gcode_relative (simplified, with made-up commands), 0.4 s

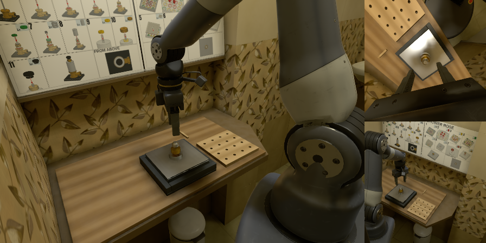R 435 -94 169, -1 0 -100, -67 75 1, 60. Base. Camera 109 390 492, 46 -75 -47, -87 -50 -5

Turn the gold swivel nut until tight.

M2
